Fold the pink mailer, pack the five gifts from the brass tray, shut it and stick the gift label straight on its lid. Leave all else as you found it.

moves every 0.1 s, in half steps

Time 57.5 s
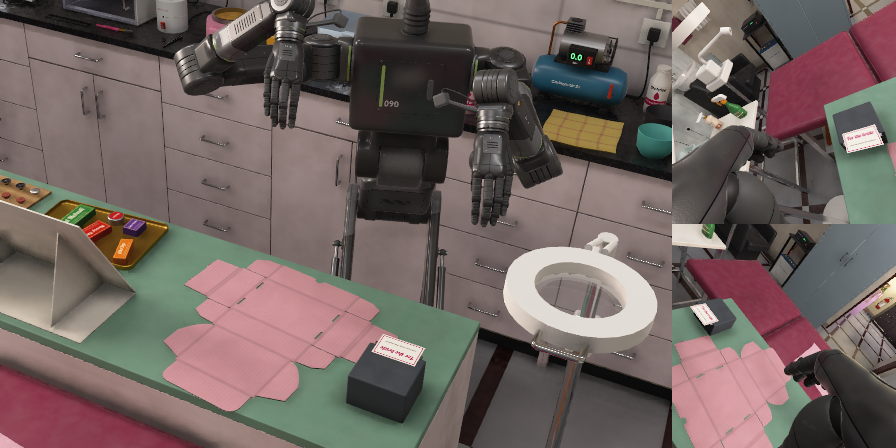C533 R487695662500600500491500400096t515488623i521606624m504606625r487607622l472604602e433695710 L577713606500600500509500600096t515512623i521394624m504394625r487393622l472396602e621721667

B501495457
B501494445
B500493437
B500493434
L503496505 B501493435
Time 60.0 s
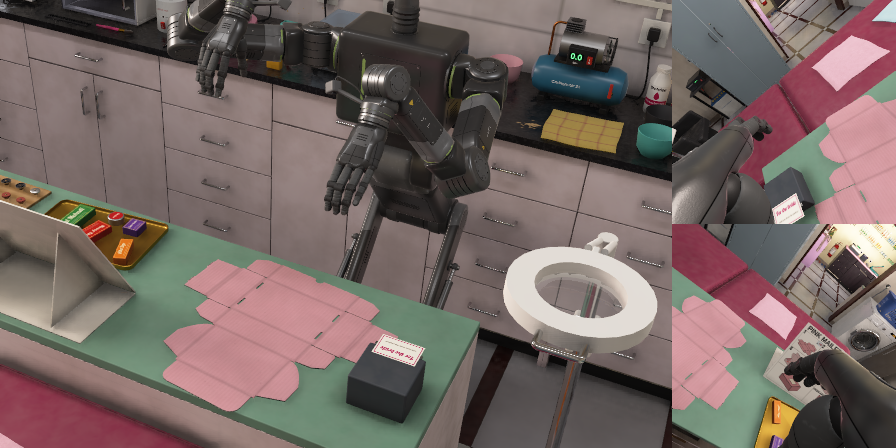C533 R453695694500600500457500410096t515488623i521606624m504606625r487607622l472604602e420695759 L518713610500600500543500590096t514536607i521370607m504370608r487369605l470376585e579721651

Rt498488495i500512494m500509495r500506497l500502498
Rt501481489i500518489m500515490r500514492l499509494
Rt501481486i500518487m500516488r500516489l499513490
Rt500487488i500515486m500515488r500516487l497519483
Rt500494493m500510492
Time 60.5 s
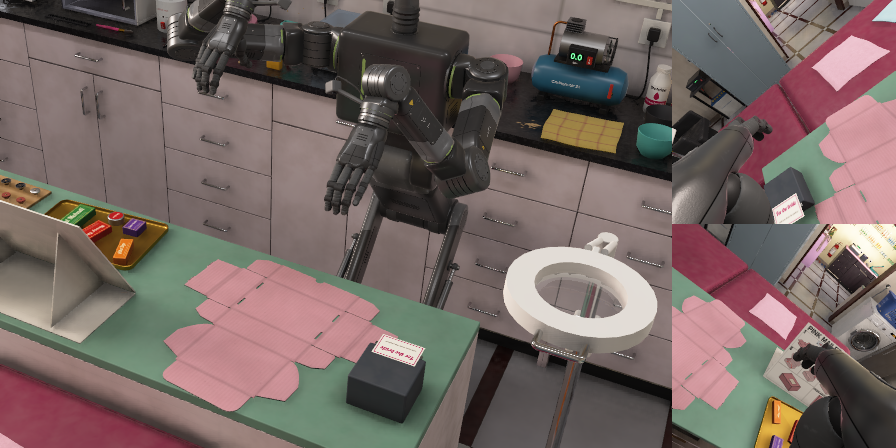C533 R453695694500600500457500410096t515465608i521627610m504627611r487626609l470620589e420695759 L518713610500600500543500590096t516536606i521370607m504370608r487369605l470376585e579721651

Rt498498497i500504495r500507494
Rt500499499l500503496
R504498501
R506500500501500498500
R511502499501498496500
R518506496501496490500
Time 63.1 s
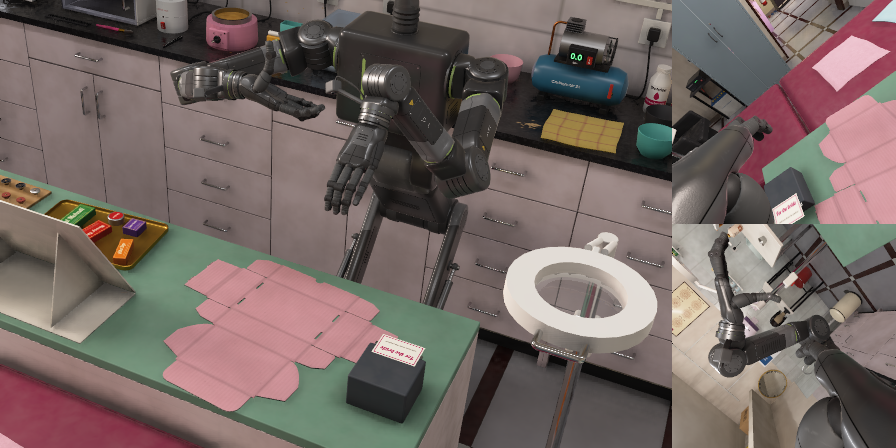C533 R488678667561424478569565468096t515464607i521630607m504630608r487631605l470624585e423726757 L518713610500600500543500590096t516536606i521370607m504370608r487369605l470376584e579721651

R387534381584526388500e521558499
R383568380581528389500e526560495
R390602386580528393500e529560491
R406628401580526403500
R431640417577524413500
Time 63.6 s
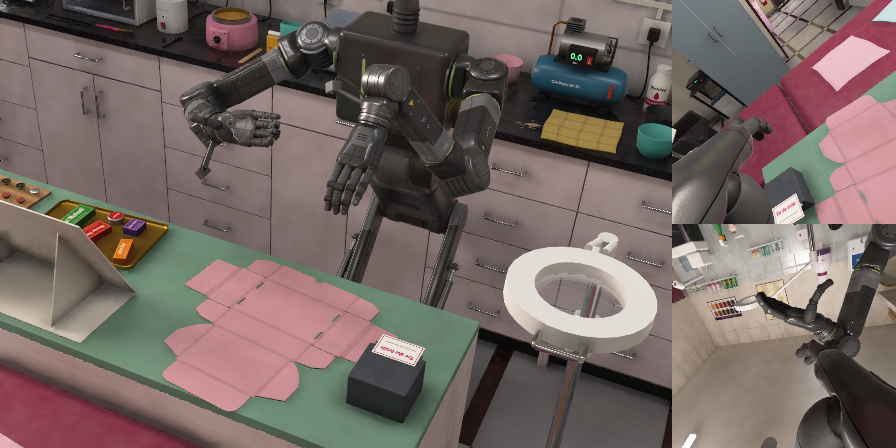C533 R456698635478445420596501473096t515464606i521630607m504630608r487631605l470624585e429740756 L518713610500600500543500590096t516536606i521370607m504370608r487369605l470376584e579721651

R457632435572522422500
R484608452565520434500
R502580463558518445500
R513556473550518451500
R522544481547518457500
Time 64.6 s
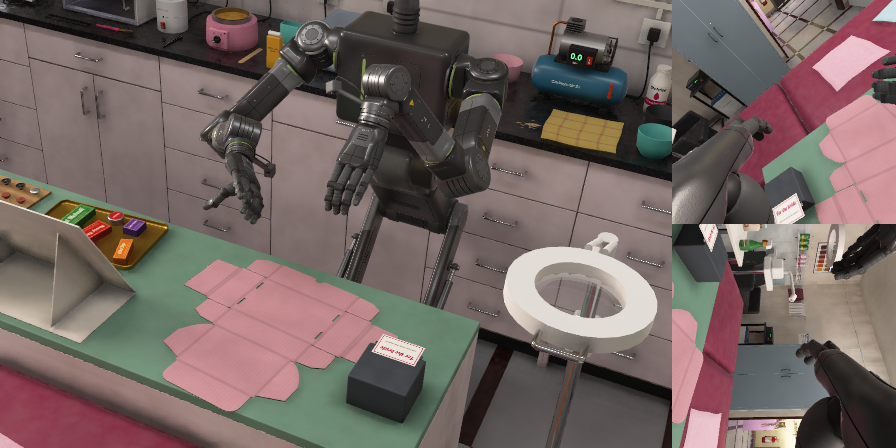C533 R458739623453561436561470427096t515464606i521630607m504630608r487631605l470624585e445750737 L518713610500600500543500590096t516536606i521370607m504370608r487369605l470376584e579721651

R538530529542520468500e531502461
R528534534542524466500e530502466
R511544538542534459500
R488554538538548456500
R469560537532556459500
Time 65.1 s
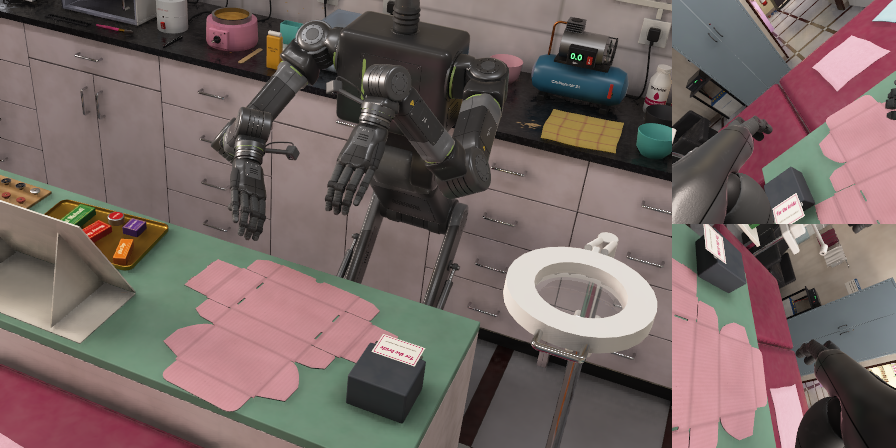C533 R463751633468591474530484406096t515464606i521630607m504630608r487631605l470624585e452751730 L518713610500600500543500590096t516536606i521370607m504370608r487369605l470376584e579721651

R460560533524558463500
R457556528519556468500e504512507
R456552526515552473500e499508510
R456548526512548476500e499508510
R461542523510546480500e502510509
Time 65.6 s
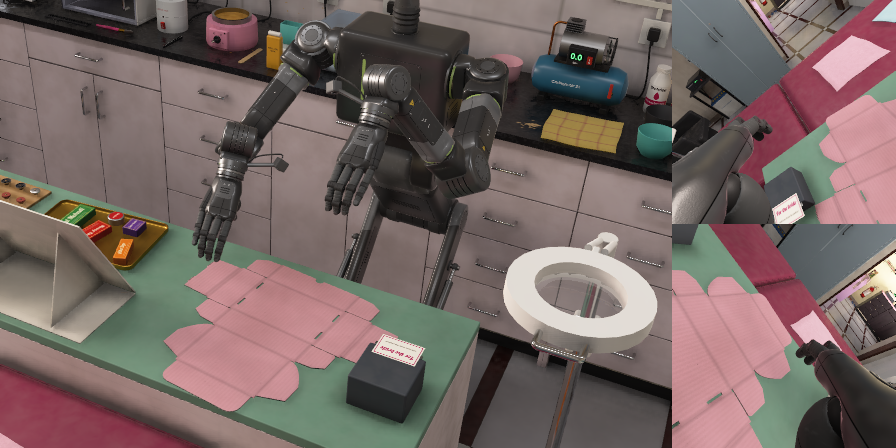C533 R453766641490600501481499402096t515464606i521630607m504630608r487631605l470624585e454755732 L518713610500600500543500590096t516536606i521370607m504370608r487369605l470376584e579721651

R468536520508540484500e502508509
R472532519507534487500e502506507
R476526519506530491500e502506507
R481522516504526493500e501506504
R486516513503520495500
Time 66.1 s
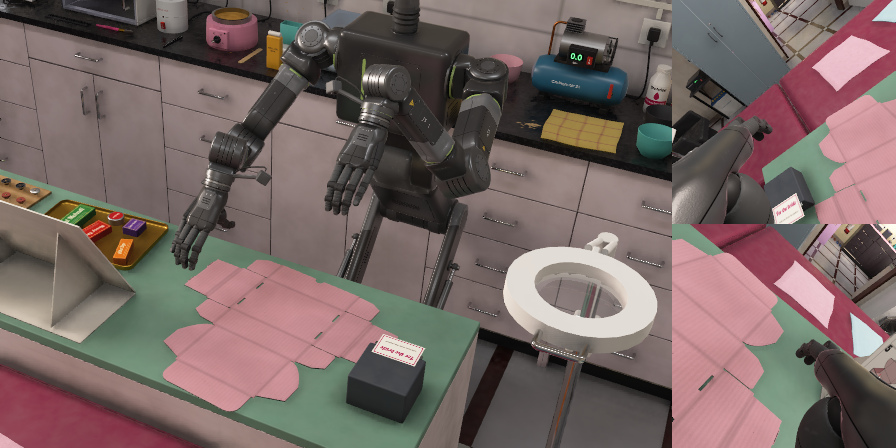C533 R446774645503600508453509412096t515464607i521630607m504630608r487631605l470624585e454757734 L518713610500600500543500590096t516536606i521370607m504370608r487369605l470376584e579721651

R490510508503512497500
R495506505501506498500
hold
hold
R502496501500500500500
hold
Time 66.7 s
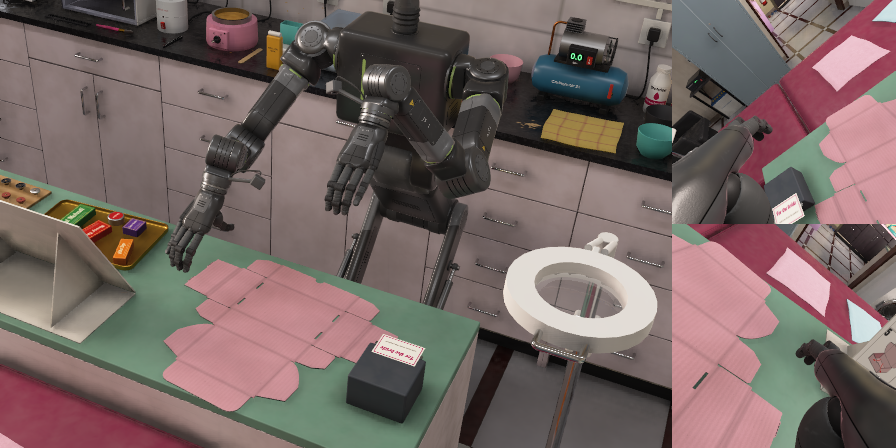C533 R444776646506599509448510415096t515464606i521630607m504630608r487631605l470624585e454758735 L518713610500600500543500590096t516536606i521370607m504370608r487369605l470376584e579721651

hold
hold
R501496502
R501494502
hold
R501496502
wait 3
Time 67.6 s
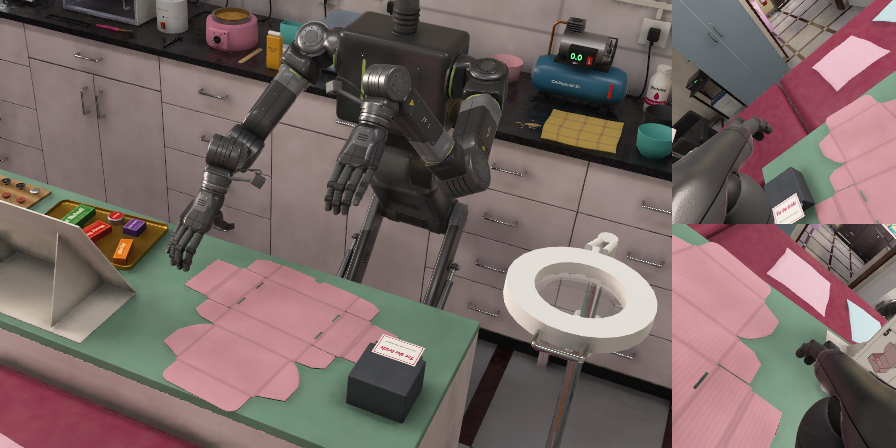C533 R445775647506599509448510415096t515464606i521630607m504630608r487631605l470624585e454757735 L518713610500600500543500590096t516536606i521370607m504370608r487369605l470376584e579721651

Rt500502502r500496503l501498502 L508538492499508496500t499495506i500507506m500506505r500506505l502505506e530512496
Rt500505504i500497502m500499501r500494505l501497504 L513578481498516491500t499489510i500512510m500512510r500511509l502510511e550534497
Rt500502502i500498502m500498502r500498502 L522602473499520489500t500489509i500513510m500512510r500512510l502511511
Rt500506505i500493506m500493506r500496504l501496504 L519602474498522491500t500491506i500514509m500513509r500512509l501511510
Rt500509507i500492507m500491507r500498502l501498502 L519600476496522491500t500494504i500514508m500513508r500512508l500511508
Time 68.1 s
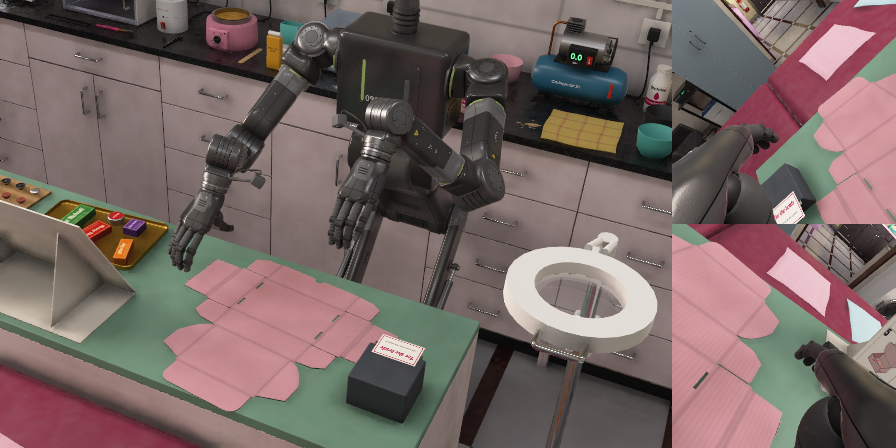C533 R445775646506599509448511415096t515468610i521627610m504627611r487626609l471620590e454758735 L521731605506600499554498584096t515525616i521384618m504383619r487382615l472388597e588729651

R501496502t500506504i500497501m500498500r500496503 L517600476497522489500t500496503i500506504m500508505l500504503
Rt500498499i500499501m500499501l500499501 L519600476497520489500t500496502i500506503m500506503r500506503l500504503
Rt500501501i500495504m500495505r500493505l500494506 L519598474497520489500t500496502m500503501r500504502
Rt500506504i500491507m500490508r500488508l500490508 L519600474497520489500t500492504
Rt500510506i500488508m500488508r500488508l500489509 L517598474496520491500t500494502i500505502m500504501
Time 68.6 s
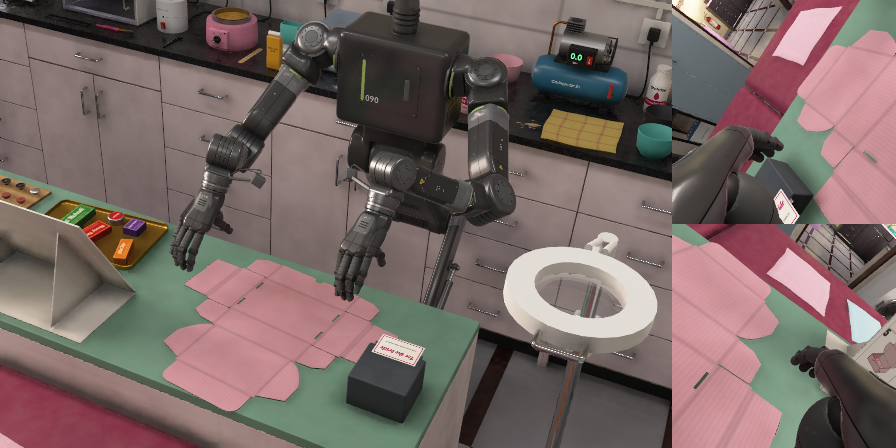C533 R445775647506599509448510415096t515474615i521618617m504618618r487617615l471613596e454757735 L526757598516599494568493573096t515517621i521394624m504393625r487393622l472395602e596740655

Rt500509505i500488507m500488507r500489506l500495503 L517600476498520491500t500499500i500500501m500501500
Ri500495503m500495503r500495503l500495503 L516594477498520491500t500495501i500501500m500501500
Rt500505503i500495503m500495503r500497502 L512560487498512493500t500499501i500498499m500499500
Rt500505503i500498501m500499500 L505522495t500497502m500499500
Rt500506501i500492503m500495501l500502499 L501500502t500500501
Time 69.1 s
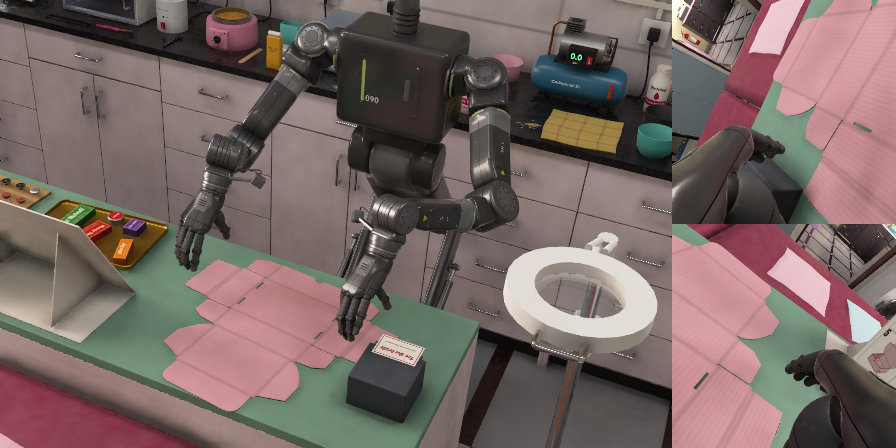C533 R445775646506599509448511415096t515485622i521607624m504607625r488607622l472601604e454757735 L529775593521597490576489564096t515512623i521399626m504394625r487393622l472395602e598745657

Rt501499499i500499500m500499500
Rt501501501i500501500
Lt500501500
hold
L501494502
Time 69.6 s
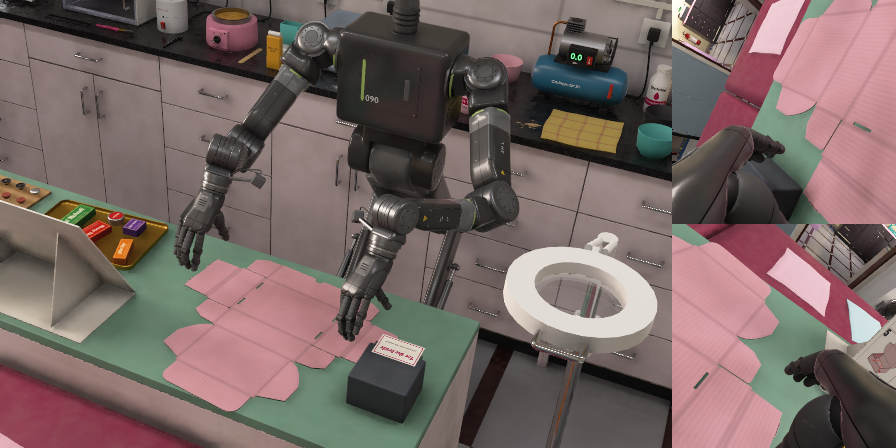C533 R445775647506599509448511415096t516488623i521606624m504606625r488607622l472604602e454757735 L529775593521597490576490564096t515513623i521398626m504394625r487393622l472395602e599745657

hold
hold
hold
R500542500 L500542500
R499582498 L498584499
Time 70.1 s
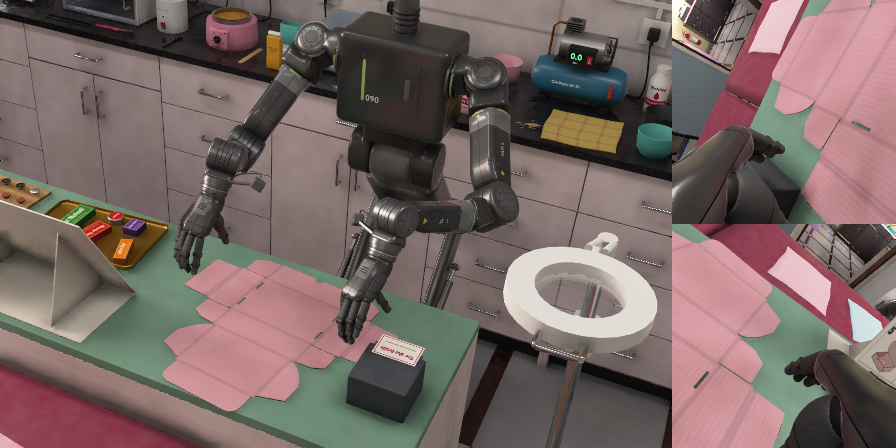C533 R445781646506599509448511415096t516488623i521606624m504606625r488607622l472604602e455758735 L529780593521597491576490564096t515512623i521398625m504394625r487393622l472395602e599745658

R500594500 L498596501
R500572500 L500570500
R499540502 L499538502
hold
R501498502
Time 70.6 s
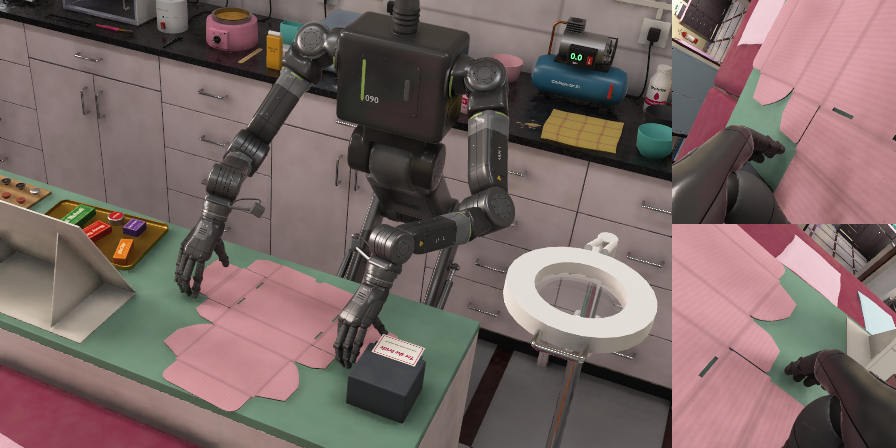C533 R444793646506599509448511415096t515488623i521606624m504606625r488607622l472604602e457763739 L529793593521597490576490564096t515512623i521398625m504394625r487393622l472395602e598751661

L501498502
hold
R499500502 L502500501
R499506502 L502504501
R499510502 L501508502
R501510502 L499510502
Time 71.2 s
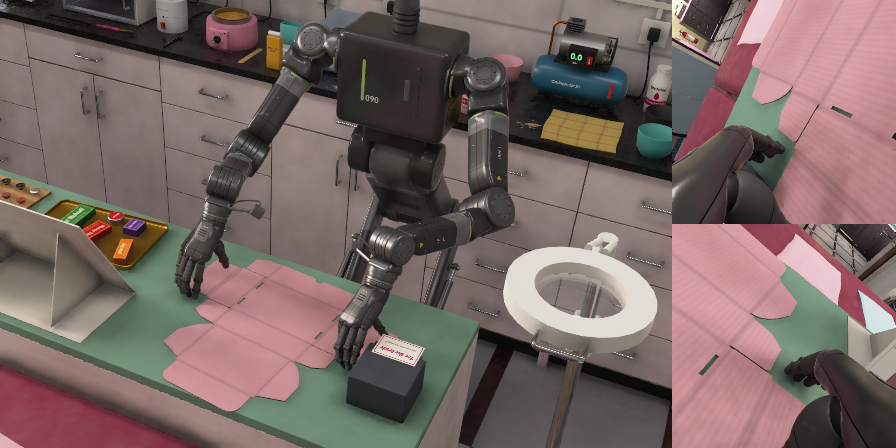C533 R444794646506599509448510415096t515488623i521606624m504606625r488607622l472604602e458763739 L529794593521597490576490564096t515512623i521398625m504394625r487393622l472395602e598751661

R501498502 L499496502
hold
Rm500500501
hold
hold
hold
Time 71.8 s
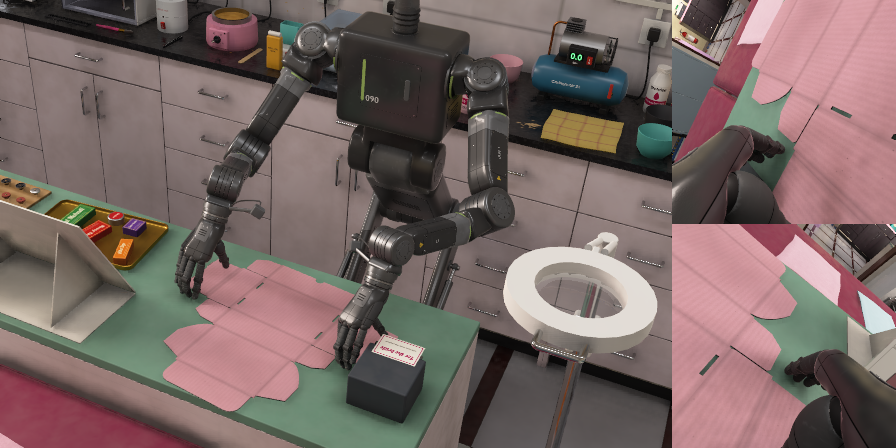C533 R444794646505599509448510415096t515488623i521606624m504606626r488607622l472604602e458763739 L529794593521597490576490564096t515512623i521398625m504394625r487393622l472395602e598751661

R502500507 L503500505500502500500
R507502514 L507504512
R515502531502500501500m501500500 L518502532
R525502546 L526500548499498502500
R527500553502498499500m500497500 L530498558
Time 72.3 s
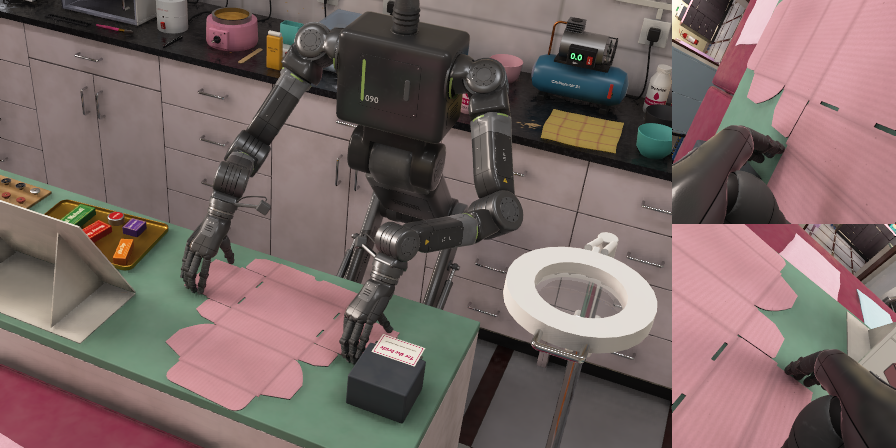C533 R448795652505600509448510415096t515488623i521606624m505609625r488607622l472604602e458766744 L533794599521597490576490564096t515512623i521398625m504394625r487393622l472395602e603754664

R525500552502496499500 L530498560500496500500i500496499
R524500550502496499500m500496501 L530498560
R525500548501496498500 L530500560502496499500i500496499
R522500549501496498500i500499500 L530500560502496499500
R522500549502496501500 L530500560
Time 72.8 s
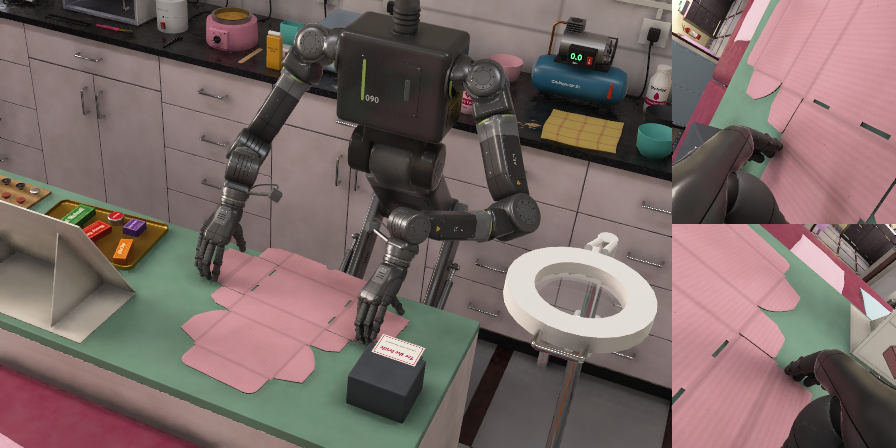C533 R453794664505600509451510413096t515488623i521606624m504607625r488607622l472604602e457770755 L540794614521597491574490566096t515512623i520394624m504393625r487393622l472395602e615759670

R522500549502496501500 L530500558500496500500i501501500
R524500550502496499500 L530500560
R524500550501496498500m499498500 L530498560502496499500
R521496545 L527496555502496499500
R512478526502498499500 L515476531i501497499
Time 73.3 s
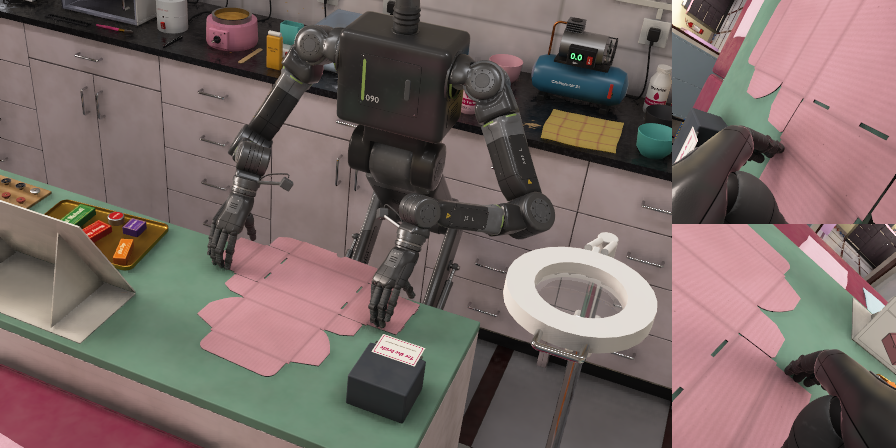C533 R459794676505599509453510412096t515488623i521605624m504605625r488607622l472604602e458773765 L547794628521597492572490569096t515512623i521397625m504393625r487393622l472395602e625762676

R504458501502496499500t500501500r500498500l500499500 L502458509500502500500t500498501i501499500m500503500r500503500l500502501
R508464477500488500500t500503501i500501500 L491460512502514507500t500496501i500501500m500501500
R521484466498480499500t500509503i500497501m500498501r500497500l500499501 L487478532503526511500t500489503i499505502m500503501r500505500l500503502
R530496465498474499500t500502501i500497501m500499500 L488488546504534516500t500496501i500502500m500504500l500501500
R532498465496474499500t499501501i500499501m500498500l500502499 L487488550504536518500t500492502i500503501m500503500r500505500l500504502
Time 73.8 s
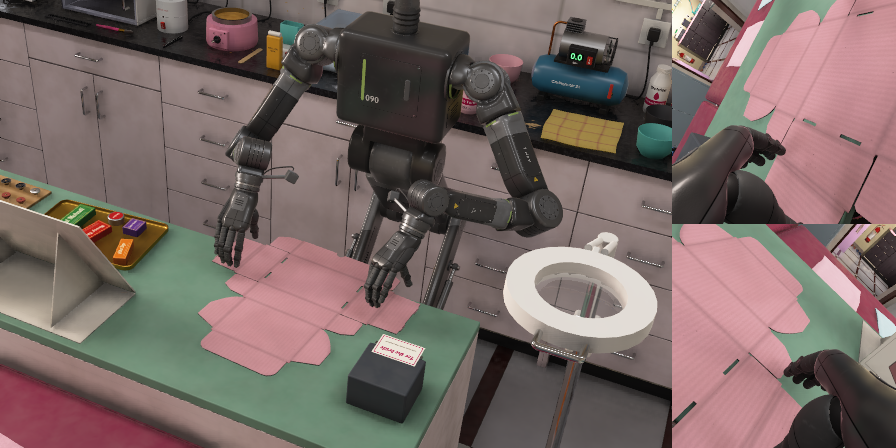C533 R463789670504600509467510406096t515493625i521603625m504603626r488604622l472603603e457771759 L545787635511599490584496554090t515505625i521400626m504398625r488399622l472399604e630760677

R530498465496474499500t499500500i500498501m500501500r500499500l500498501 L487490550505536520500t500502499i500500499m500501499r500501500l500498499
R530500465496472499500i500496501m500499500r500498500l500501500 L487490548506536518500t500499499i500504500m500505500r500504500l500501501
R531498463496472501500t500503501i500497501r500497500l500497502 L487490548504534518500t500500499r500504500l500504502
R530500465496474501500t500510502i500496501m500497500r500497500l500496502 L486490546504534518500t500497499i500504499m500506500l501507504
R530498465496474499500t500501500i500498500m500497500l500499501 L486490546506536518500t500496500i500503500m500505500r500504500l500503501
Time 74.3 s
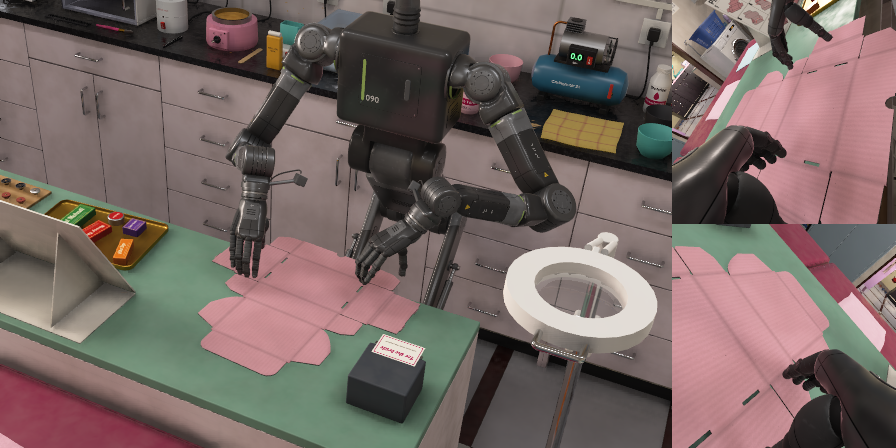C533 R471789660502600507490507401087t515498626i521599626m504602626r488600622l472600605e457769752 L541785647493599493596509525082t515502624i521406625m504404625r488404622l472404606e638758680

R530498466498474499500t500502501m500499500r500497500l500497501 L486490546506536518500t500495500i500504500m500505500r500504500l500503501
R530498465496474499500t500511501i500494501m500497500 L485492548504534518500t500495500i500504500m500505500r500504500l500503501
R530500465496474499500t500500499i500499499m500496500r500497500 L485492548503532519500t500492501i500504500m500502500r500506500l500503501
R530498465496472499500t500497498i500498499l500501500 L489494549502520525500t501481500i500510500m500505500l500502501
R530498465496472499500t500494498m500496500r500497500l499501500 L492494547500506533500t500497500i500503500l499502500
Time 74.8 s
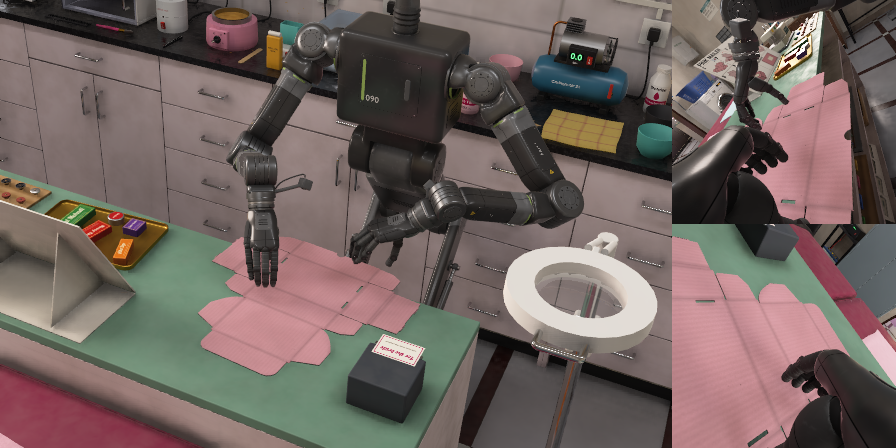C533 R479789651501600505514505401082t515499625i521595626m504597626r488597622l473596607e459767744 L537783659473596499596527502059t516487625i521415626m504411625r488412622l473412610e643757683

R530498466496474499500t501500500m500499500 L493496550498496537500t500500499i500503500m500505500r500504500
R530498466496474499500t501512501i500494501m500496500r500497500l500498501 L493496550500494539500t500498499i500503500r500505500l500503500
R530498466496474501500t500503500i500497500 L493496550498494539500t500486499i500509500m500504500l500502500
R530498465496474501500t500506500i500495500m500498499r500497500l500498501 L493496550497494541500t500497500i500504500m500504500r500503500l500504500
R528498464498474499500t499496499i500501500m500499500r500499500 L491498551497494541500i500502500m500505500r500503500
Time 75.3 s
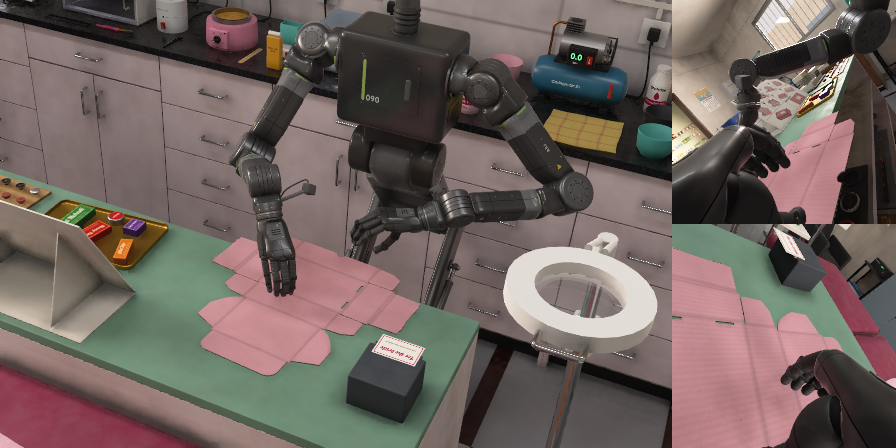C533 R486789642500600502536502407072t515505625i521590626m504593625r488593622l472594608e461763736 L534782671442582495581558505048t515482624i521421626m504417625r488417622l473417609e653759699

R528500464498472499500t500502500i500499500m500499500r500497500l500498501 L493502550498494537500t500502500i500501500m500501500
R528500464496472499500t500511500i500494500m500495500 L500528548499494527500t499500500i500501500r500502500
R527498468496476499500t500499500i500501500m500499500 L509552544500496516500t499500500m500501500
R518498480496484499500t500509500i500496500m500496500 L506542531t500502500i500499500m500503500r500501500l500501500
R506498493498494499500t500494499i500502500m500499500 L502516515
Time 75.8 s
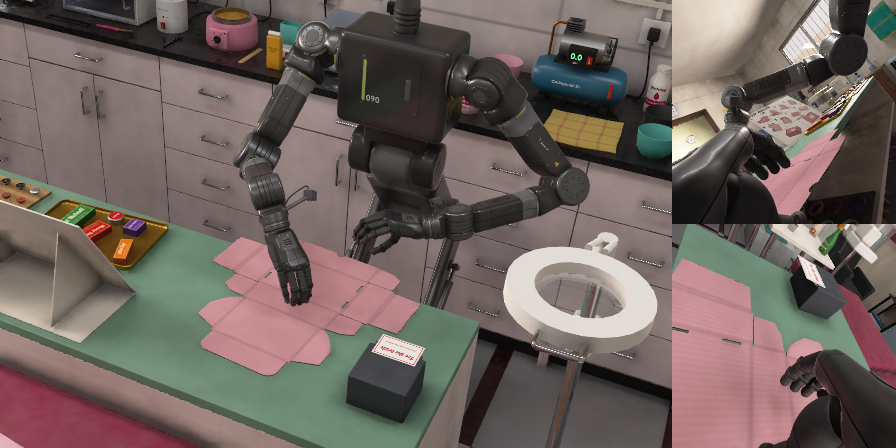C533 R493789634500600500554500416063t515510625i521588626m504589625r488590622l472592608e465759727 L534789681429570493570571508049t515485624i521421626m504420625r488420622l472418609e655763715

Rm500499500 L499500502498500499500
Rm500501500
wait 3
R498500501
hold
hold
R498498499
hold
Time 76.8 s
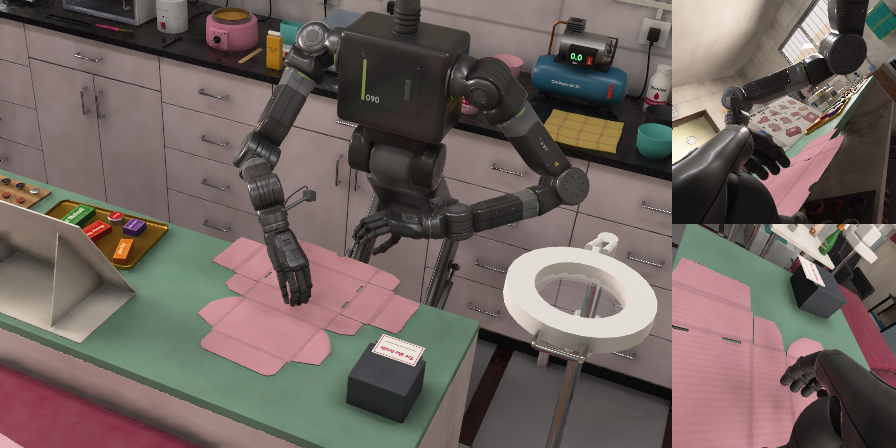C533 R492789634500600500553500415070t515504624i521589626m504589625r488590622l472592608e465759727 L534789681429570492570571508050t515486624i521421626m504421625r488420622l472418609e655763715

hold
R489498511500508500500t500498500i500501500m500501500r500501500l500501500 L496470474501504498500m500499500l500499500
R477498523502518501500t500497500i500503500m500503500r500502500l500502499 L494446451500508492500t500503500i500497500m500497500r500498500l500497500
R471500530502524501500 L496452439499510479500
R471500530502524499500t500498500r500502500 L498480444502508469500r500498500
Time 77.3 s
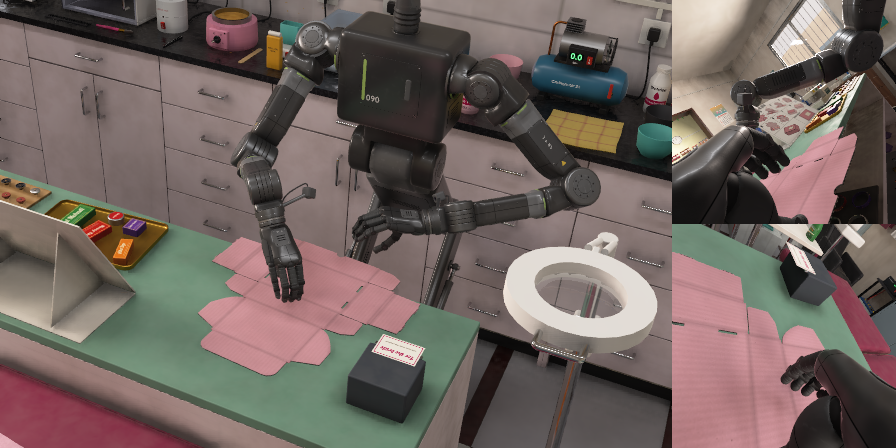C533 R488789638500600501543501410075t515502624i521592626m504592625r488592622l473591608e463761731 L534782672436577496577564503055t515488624i521418626m504418625r488418622l472416609e656756699

R471500530502524499500t500498500i500502500m500502500r500502500l500503499 L502496445502506463500t500503500i500497500m500497500r500496500l500497500
R473498530502524501500t500497500i500503500m500503500r500503500l500505498 L504500447502506461500i500498500r500497500l500498500
R473498532504522501500m500502500 L504500447501506459500t500505500i500496500m500496500r500495500l501497500
R473496530504522501500t500497500i500502500m500503500r500503500l499504499 L501500449501506459500t500502500i500498500m500498500r500498500l500498500
R471498530502524501500l499502499 L502500447500506461500t500505500i500495500m500495500r500495500l500496499
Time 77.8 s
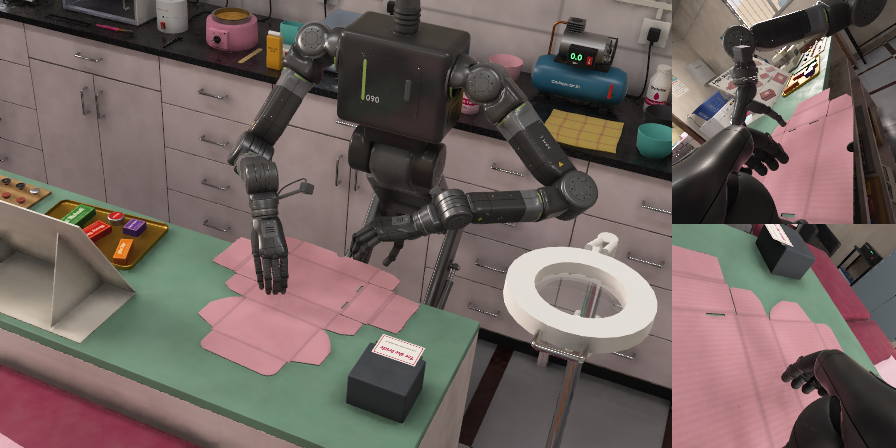C533 R481789646500600504523504403082t515498624i521595626m504595625r488596622l472596607e460764738 L536783658466594500594534499063t515492624i521414626m504414625r488413622l472411609e649750682

R474498528502524501500t500498500i500502500m500503500r500502500l500502499 L501500449502504463500t500502500i500498500m500498500r500498500l500498500
R473498530502524499500l500502499 L504500455503490472500t500505500i500495500m500495500r500495500l500496499
R473498530502522499500t500498500i500503500m500502500r500502500l500502499 L506502462505474483500t500502500i500498500m500498500r500498500l500498499
R473498530504522501500 L507504467505464489500t500505500i500495500m500495500r500495500l500496498
R473496530504524501500t500498500i500502500m500502500r500503500l500502499 L506504469504462491500t500503500i500498500m500498500r500498500l500497499
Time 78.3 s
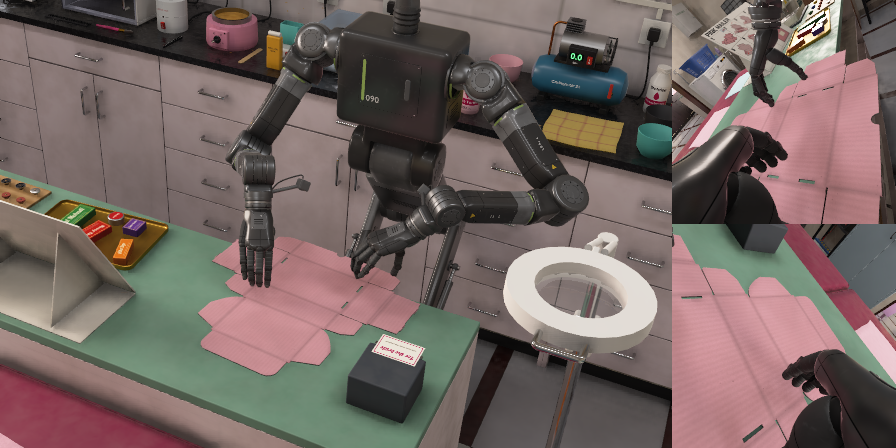C533 R475789653501600506503506400088t515495624i521599626m504598625r488598622l472599605e458767745 L538784647484599500597516517074t515498624i521408626m504408625r488407622l473409609e642750675

R473498530502524501500t500498500 L506504469505462489500t500505500i500495500m500495500r500496500l499494498
R473498530502522501500t500497500i500502500m500503500r500503500l500502499 L507504467505462489500t500503500i500498500m500498500
R473498530504522501500t500498500 L505504466504462491500t500505500i500495500m500495500r500495500l500495498
R474498528504524501500t500498500i500502500m500503500r500502500l500502499 L505504466504462491500t500503500i500498500m500497500r500497500
R474498528502524501500 L507504465505462489500t500504500i500496500m500495500r500496500l500496498
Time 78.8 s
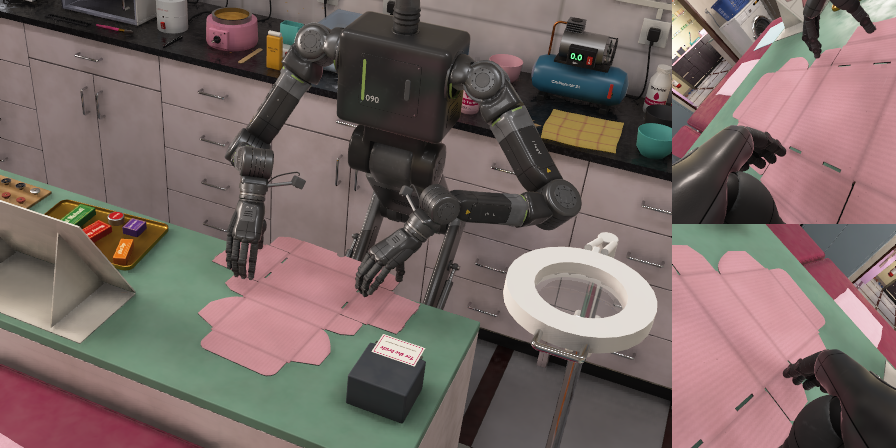C533 R468789660502600507482508402095t515491624i521602626m504602625r488602622l472601604e457768751 L540786638493600502587506549086t515504624i521403626m504403625r488402622l472402606e638752674

R473498530502522501500t500498500i500502500m500502500r500503500l500502499 L507504465505462489500m500497500l500498499
R473498530502522501500 L507504465505462489500t500504500i500496500m500496500r500496499l500497498
R473498530502524501500t500498500i500503499m500502500r500503499l500502499 L505504466505462489500
R473498530504524501500 L507504465505462489500t501504499i500496499m500496500r500496500l500496498
R473498530504524499500m500502500r500501500 L507504465504462491500r500497500
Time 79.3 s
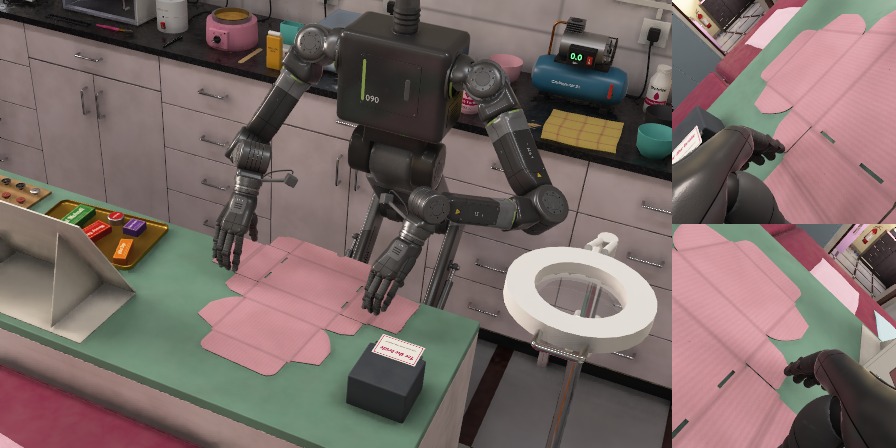C533 R461789667504600509462510408096t515490624i521605625m504604625r488605621l472604603e456770756 L542788629501600506566495575096t515509624i521397625m504397625r487396622l473400605e631755672

R473498530502522499500t500498500i500501500m500502500r500502500l500501500 L507504465504462491500t500504499i500497499m500496500r500496500l499494497
R474500528502522501500r500501500 L507506467505466489500m500497500
R485514519 L504516478502478492500
R494526509502506501500 L502528494
R501528504 L501530502
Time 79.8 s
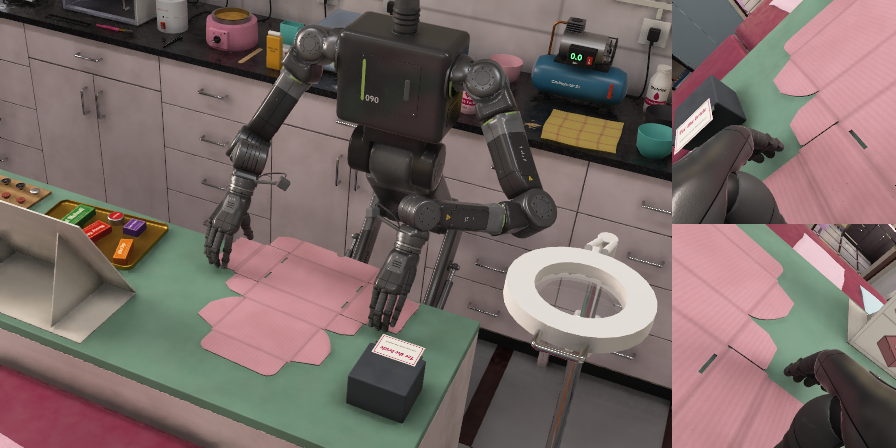C533 R457792672505599510451511414096t515488623i521604625m504606626r488607621l472603603e457771761 L543792624505599509549490586096t515513623i521395624m504394625r487394621l472395602e624757671

R505522505 L502522507500500500500
R508512510 L507512514
R508504517 L509504521
R511502522500498500500m501499500 L512500524
R510502523 L514500524500498500500
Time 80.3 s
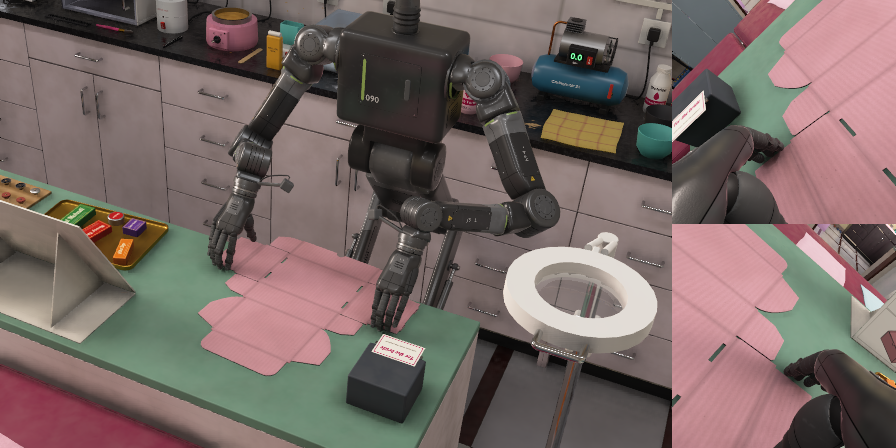C533 R459795675505600509451510413096t515488623i521604625m504608625r488607621l472603603e458772764 L545794627505600509549490587096t515513623i521394624m504392625r487394621l472395602e627758673

R511502522 L514500524m500502500
R511500522m500497501 L512500524m500502500
Ri500502499
R502500507 L502500507
Rm500497500 Lm500502501
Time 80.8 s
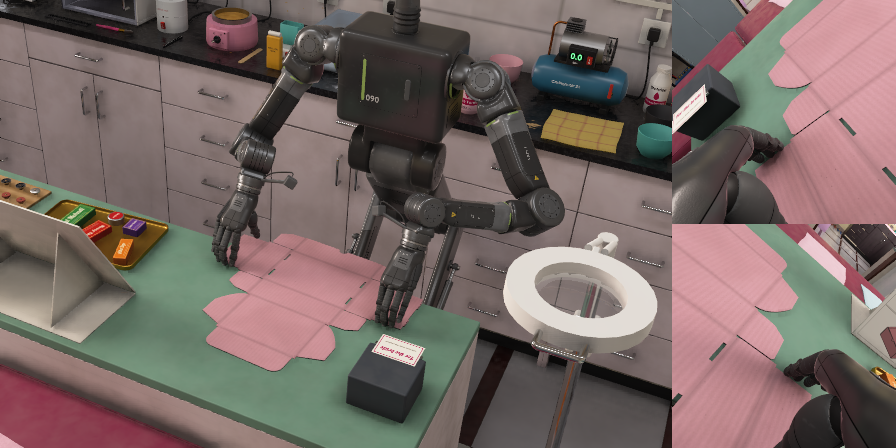C533 R461794678505600509452510413096t515488623i521603625m504607625r488607621l472603603e458773768 L547794631504600509548490587096t515513623i521394624m504393625r487394621l472395602e630758675

hold
Rm500497501
R499488498i500504499 L499488496
R495466488 L495466486m501502500
R498458477500494500500t500501501i500502499r500499500l500501500 L490456491499508502500t500498501i500501501m501500500r500502500l500502501
R510474470498486499500i500499501m500501500 L489468511497522505500t500492502i500504501m500501500
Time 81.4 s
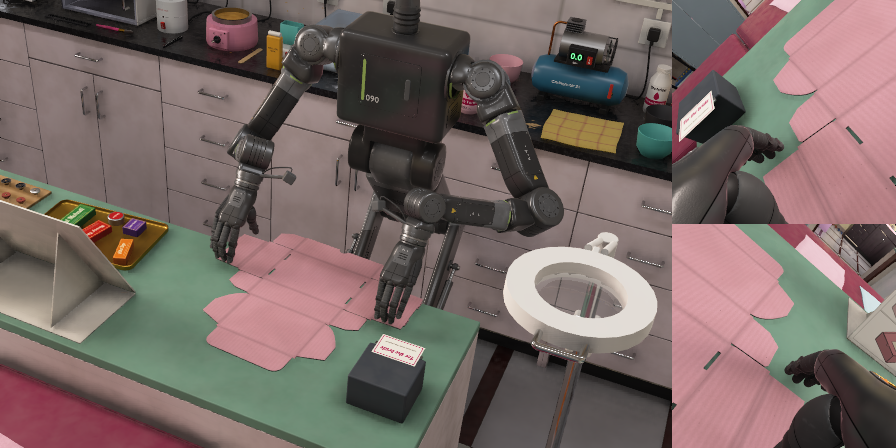C533 R460790676505599509453510413096t515488623i521606624m504604626r488606621l472603603e457772763 L546789629504600509550491586096t515512623i521395624m504395626r487394621l472396602e629757673

R523492469498480499500t500503501i500499500r500498500l500499500 L492486529496534507500t500498501i500501501m500502500r500502500
R527498470498478499500t500501500i500497501m500500499 L492490537495538511500t500494502i500504501r500502500l500501501
R526496472498476499500t500501500i500497501m500498499r500498500 L492490537493538511500t500489503i500509502m500503500r500504500l500503502
R524498471496476499500l500500501 L492492537493538511500t500499500i500503500m500503500l500500501
R524498471496478499500t500502501i500500499m500497500r500497500l500501500 L493492535495536511500t500500499m500504500r500504500l500501501
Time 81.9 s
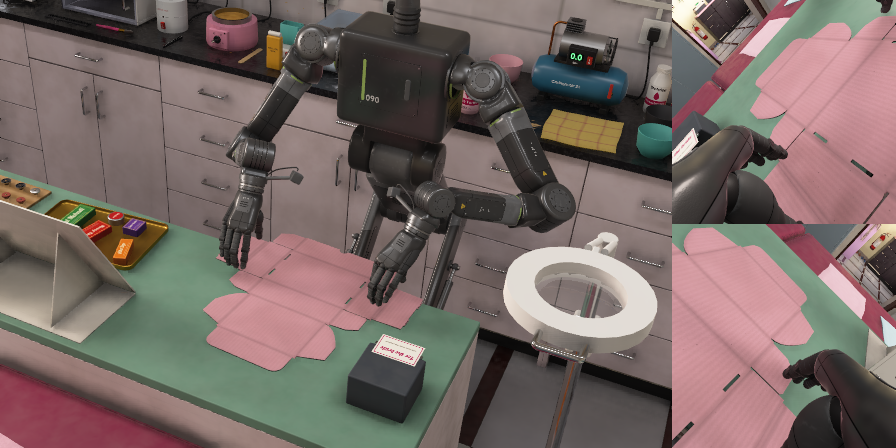C533 R466789668503600509471509405096t515491624i521601626m504603625r488604621l472602603e457770757 L544787637498600503575499566083t515501626i521407628m504399626r488399621l472399604e636755675

R525500469496478499500r500498500l500499501 L493492535495536511500m500504500l500502501
R527498470498478499500m500499500r500497500l500500501 L491492535495538511500t500499499i500495498m500504500r500504500l500504502
R524500471498478501500t500507501m500499500l500497502 L492494537496538509500l500502501
R524498471496478501500t500501500i500505499m500498500r500498500l500499501 L493492535496538509500t500496500i500499498m500504500r500504500l500502501
R525498469496478499500t500501500i500502499l500498501 L492490537495538511500t500491501i500496499m500502500r500502500l500502501
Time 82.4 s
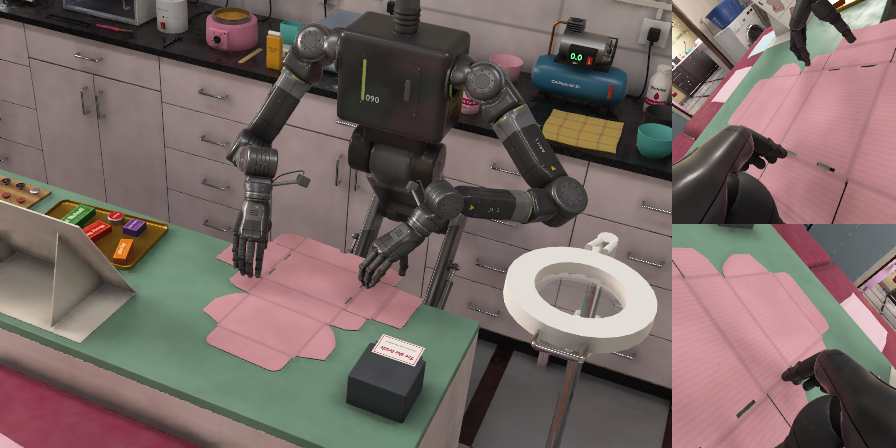C533 R472789660501600507490507401088t515496625i521597627m504600625r488600621l472601604e458769751 L541785646490600500592509538083t515502624i521404627m504404626r488404621l472402606e643751676

R527498470496478499500t500500499i500502499m500497500r500498500l500497501 L491490535495536511500t500498500i500494498r500502500l501500500
R527500470498476499500 L491492535495536511500t500498500i500500499m500503500r500503500l501503501
R524500471498476499500t500502499m500497500r500497500l500499500 L491492535493538511500t500499500i500508500m500505500r500505500l500504502
R524498471496478499500t500501500 L493492535493538511500i500510500l500503501
R524498471496478499500t500504501i501507498r500497500l500501499 L492494537496528515500t500496500i500508500m500505500r500505500l500505502
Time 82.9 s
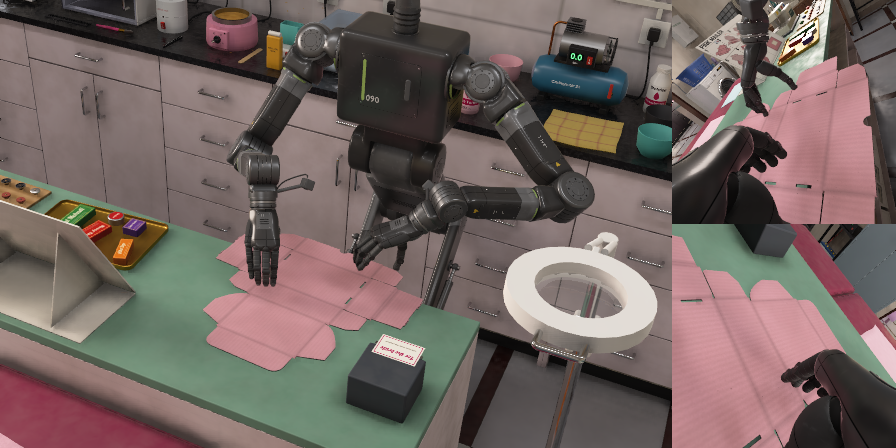C533 R479789652501600505510505401084t515497624i520595627m504597625r488597621l473594607e459767745 L539783655481598499598519506073t515497625i521408626m504409626r488409621l472406608e646748676

R524498471496478499500t500515501i500501500m500496500 L493496544497512526500i500502500
R524498471496478499500t500503500i500504498m500497500r500498500l499502499 L493496548499500535500i500503500m500505500r500504500l500505501e541498540
R524498471498478499500i500497498 L495496550498496537500t500497500r500503500
R524498471498478499500t500495499i500496498m500498500r500497500l499502500 L495496550498494539500t500497500m500505500r500504500l500504500
R524498471496478499500r500498500 L493496550500494539500t500497500i500503500
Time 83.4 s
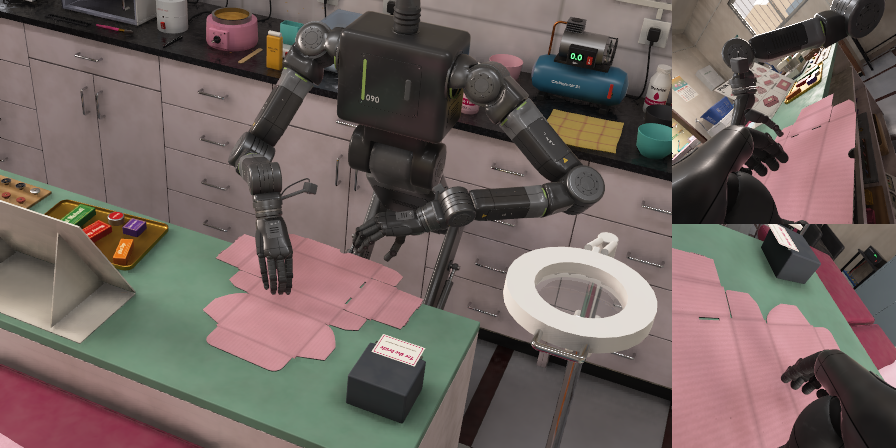C533 R485789644500600504530503405076t515502624i521593626m504593625r488594621l473592608e461764737 L536782666454589498589546502063t515492625i521413626m505416626r488415621l473413609e654748685

R521498475496478499500t500510500i500504500m500496500r500497500l499500500 L493496548500494537500t500497500m499504500r500505500l500504500
R521498477498480499500t500501500i500499500m500498500 L493498544500494533500t500497500i500503500l500503500e517510538
R518498478498484501500t500501500i500499500l500498501 L494500538499494529500t500496500i500503500m500503500l500503500e508532556
R518500478498482499500m500499500r500498500 L498520539498496522500t500496500i500504500
R521498475496480499500t500501500i500501500 L507546543498496516500
